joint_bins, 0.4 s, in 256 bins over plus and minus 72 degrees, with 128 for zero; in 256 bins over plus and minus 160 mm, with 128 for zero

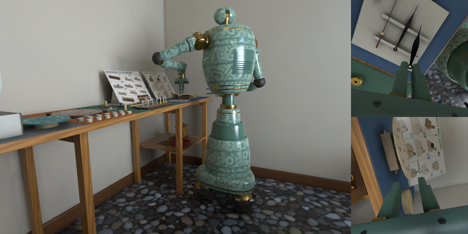R joints -13 12 -15 102 113 -36 -1, 394 -69 875, 68 74 -6, 4 4 100, 30. L joints 46 64 -74 133 86 -100 -120, 293 258 880, 0 0 -100, -62 -79 0, 8. Torso joints 377. Base. Camera -1364 1101 983, 89 -42 -17, -43 -90 -2

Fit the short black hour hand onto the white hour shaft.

128 128 128 128 128 128 128 71 139 111 128 115 141 116 161 19 128 128 128 128
